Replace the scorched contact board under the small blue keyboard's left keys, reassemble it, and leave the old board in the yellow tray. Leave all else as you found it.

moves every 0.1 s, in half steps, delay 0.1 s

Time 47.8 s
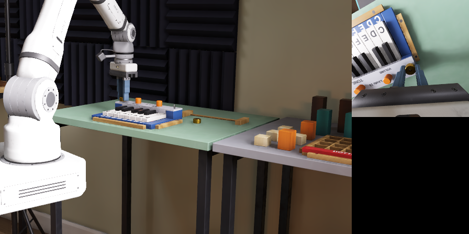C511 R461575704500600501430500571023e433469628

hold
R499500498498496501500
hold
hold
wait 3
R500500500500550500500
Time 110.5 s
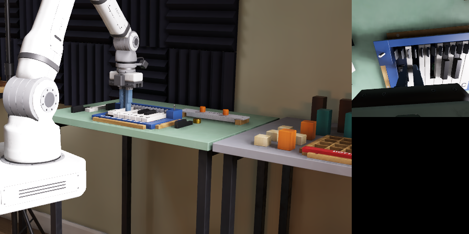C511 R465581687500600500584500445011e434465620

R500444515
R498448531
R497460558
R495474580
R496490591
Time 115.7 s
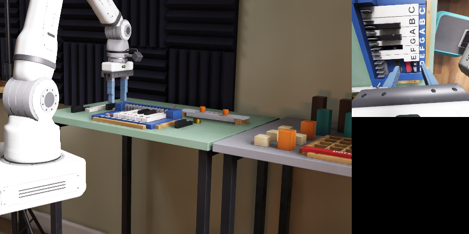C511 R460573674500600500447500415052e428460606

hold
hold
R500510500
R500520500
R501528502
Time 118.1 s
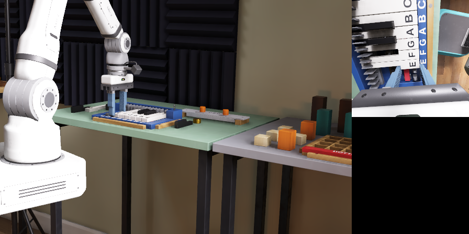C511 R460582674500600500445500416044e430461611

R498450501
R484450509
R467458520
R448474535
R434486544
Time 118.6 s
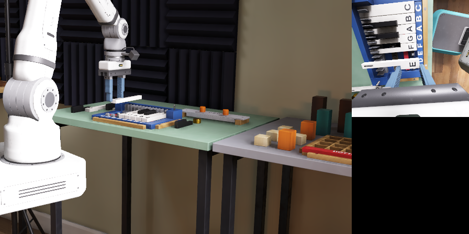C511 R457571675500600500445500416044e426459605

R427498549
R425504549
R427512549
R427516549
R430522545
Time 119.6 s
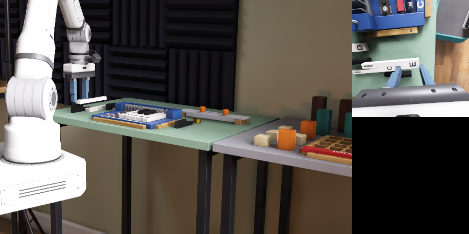C511 R423577698500600500445500416044e418465622

hold
hold
hold
R500508500
R501520502500498500500
R501530502
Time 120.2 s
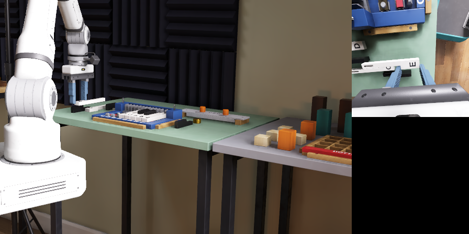C511 R422578698500600500445500416044e418465623

R500532500
R500528500
R500522500
R500514500
R499506498500500500510
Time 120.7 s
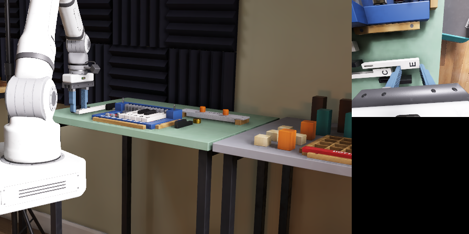C511 R422586699500600500446500416044e419467628

R499502498500500500508
R500500500
hold
hold
hold
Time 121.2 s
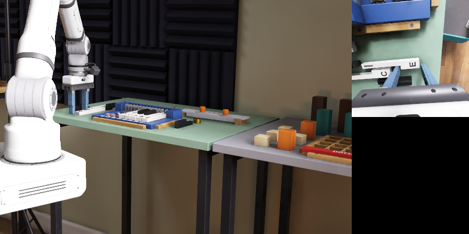C511 R422587699500600500446500416052e419468628

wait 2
R500494500
R500488500
R500480500
R504474498500498500466
R521466493500482500500
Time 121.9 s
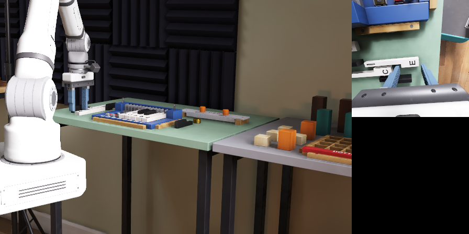C511 R422584699500600500446500416052e419467627

R540462487500464500500
R560468478500450500500
R571474474500438500500
R580478472500432500500
R580482474500430500500
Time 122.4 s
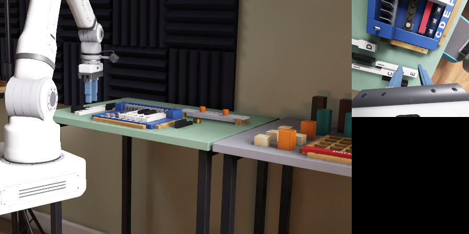C511 R436575694500600500485500401032e422464619

R580486472500430500500
R580490472500430500500
R580492472500430500500
R580494474499430498500
R578498473499430498500
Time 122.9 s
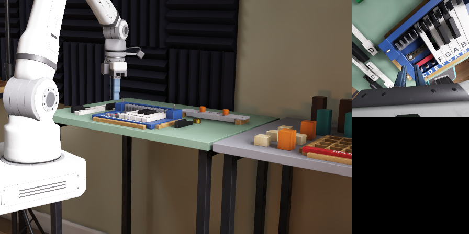C511 R458572686499600501548501412018e429462614

R574502475500434500500
R559508481500448500500
R542510486499462498500
R521508493499480498500
hold
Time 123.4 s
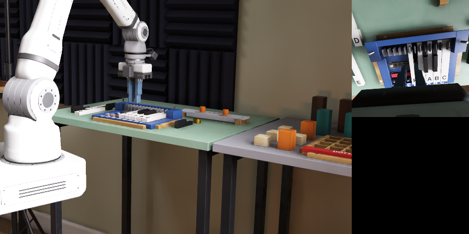C511 R474574681500600500583500444018e435463614

R500500500500500500500
hold
hold
R499510498
R499520498
R499530498
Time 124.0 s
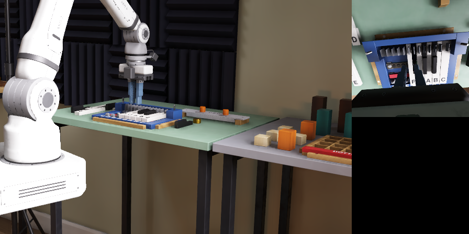C511 R474576681500600500584500445018e436464614

R500532500
R500528500
R500520500
R500512500
R500506500
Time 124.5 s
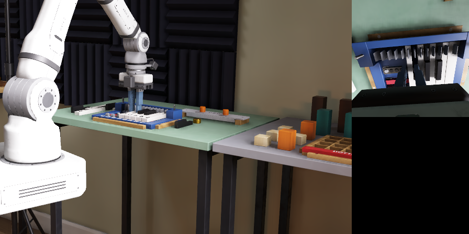C511 R474582681500600500584500445018e438465618

hold
hold
R500498500500500500490
R500500500
hold
hold
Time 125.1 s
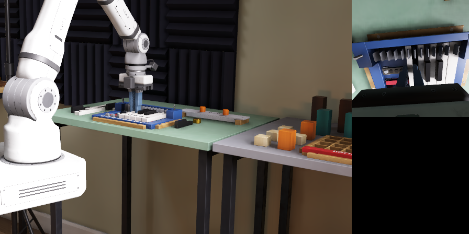C511 R474583681500600500584500445011e438466618

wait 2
R500490500
R500478500
R500460500
R496446502
R484442509
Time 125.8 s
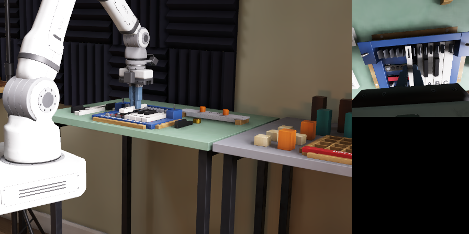C511 R474577681500600500584500445011e437464616

R467444520
R444460537
R424478550
R413500557
R413516557
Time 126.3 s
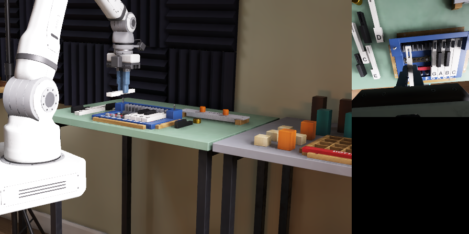C511 R460567690500600500584500445011e430462614

R421532554500500500500
R428542546
R449544533
R469538520
R487524510
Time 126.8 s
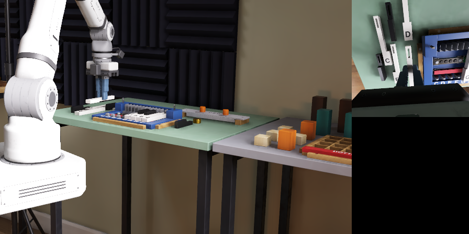C511 R442576702500600500584499445011e426466624

hold
hold
hold
R500510500
R500520500
R500528500
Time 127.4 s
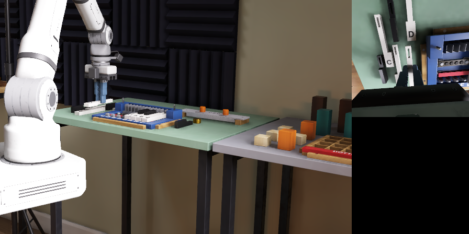C511 R441579702500600500584500445011e426468627

R500530500
R500528500
R499524498
R499514498
R500506500500500500510
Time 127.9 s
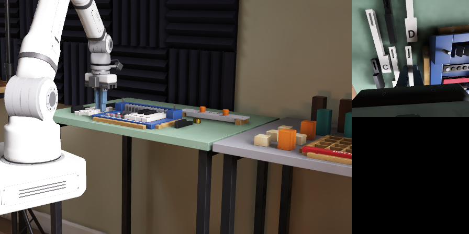C511 R441586702500600500584500445011e426470631

R500500500500500500506
R500500500
hold
hold
hold
R500494500
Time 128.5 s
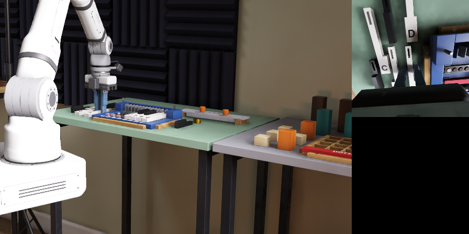C511 R441587702500600500584500445017e426470631

R500488500
R500480500
R502472499500504500508
R509464492500520500500
R523460482500538500500
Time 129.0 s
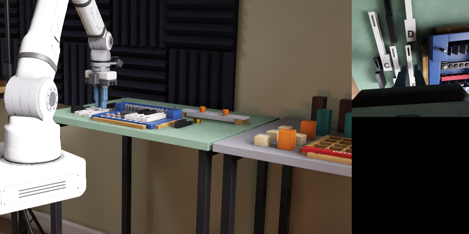C511 R441582702500600500582500443021e426469629

R535462474500560500500
R545470468500576500500
R548478464500584500500
R547484462499586498500
R548490464499586498500
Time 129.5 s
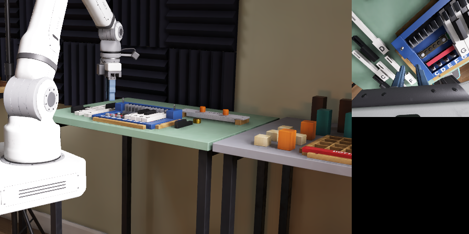C511 R452574694500600500532500405025e428465620

R550496463500586500500
R548502464500584500500
R544510466499578498500
R535518474499562498500
R523520483500542500500
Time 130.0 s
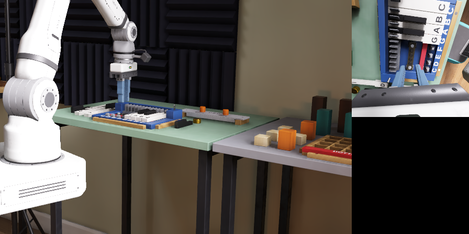C511 R464574685500600500458500409025e432463615

R511514491500522500500
hold
hold
hold
R499510503
R499520503
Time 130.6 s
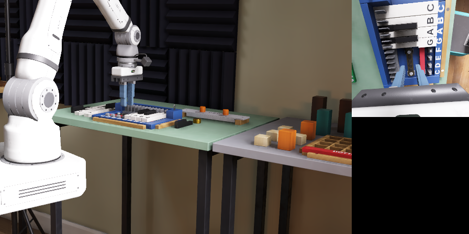C511 R467577683500600500445500416025e433464615

R498528501
R498530501
R500528500
R500522500
R500512500
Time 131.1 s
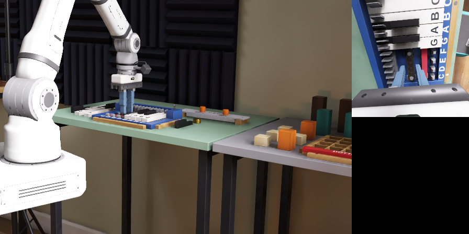C511 R466584684500600500445500416025e435465619

R500506500
hold
hold
R500500500500500500487
hold
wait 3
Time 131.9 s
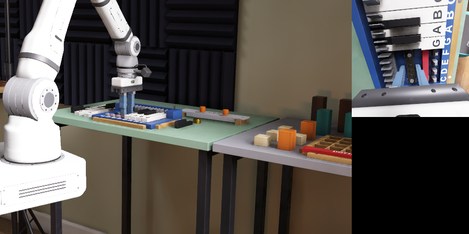C511 R466586684500600500445500416025e436466620

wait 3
R500500500500500500495
hold
hold
R500490500
R500478500
R500464500
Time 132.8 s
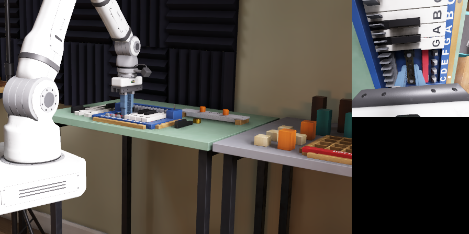C511 R466585684500600500445500416017e435466620

R501454502
R508452514
R518458532
R528470551
R537482567
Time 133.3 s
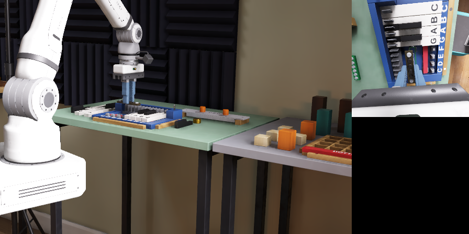C511 R468574687500600500446500416017e434464617

R542496573
R543506575
R540514572
R537522565
R527526547
